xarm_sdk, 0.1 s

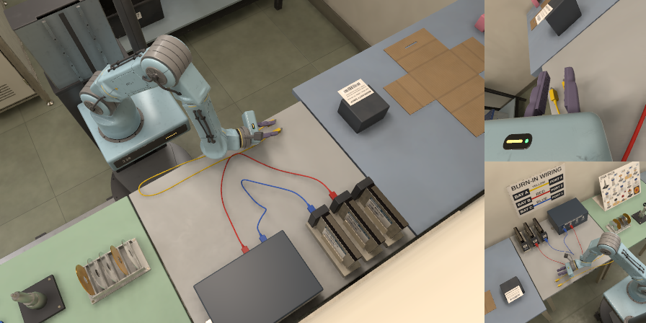R 448 398 939, 25 95 -19, 89 -30 -35, 24. Base. Camera 944 3 1981, -40 22 -89, 54 84 -3
arm.set_servo_cartesian([448.1, 398.3, 939.0, -119.1, -66.4, 12.3])
arm.set_gripper_position(282)
base.move(0.0, 0.0, 0.0)

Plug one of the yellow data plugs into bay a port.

arm.set_servo_cartesian([426.0, 396.9, 934.2, -137.3, -68.5, 34.6])
